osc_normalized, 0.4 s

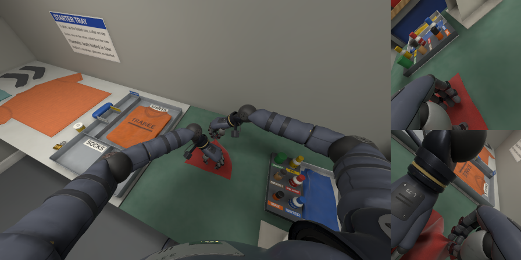R 549 -174 105, 1 1 -100, 53 85 1, 0, tips 15 39 123, 21 54 125, 4 55 125, -13 49 122, -27 51 109. L 433 -135 31, 0 1 -100, 52 85 1, 35, tips 15 -22 124, 21 -72 125, 4 -72 125, -13 -72 122, -28 -74 110. Base. Head -8 50. Camera 126 -11 687, 64 -9 -77, -14 -99 0

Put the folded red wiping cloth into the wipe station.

[0.000, 0.000, 0.000, 0.000, 0.000, 0.000, 1.00, 0.000, 0.000, 0.000, 0.000, 0.000, 0.000, 0.000, 0.000, 0.000, 0.000, 0.000, 0.000, 0.000, 0.000, 0.000, 0.016, 0.023, -0.048, -0.018, 0.011, -0.002, 0.27, 0.000, 0.000, 0.000, 0.000, 0.000, 0.000, 0.000, 0.000, 0.000, 0.000, 0.000, 0.000, 0.000, 0.000, 0.000, 0.000, 0.000, 0.000, 0.000, 0.000]
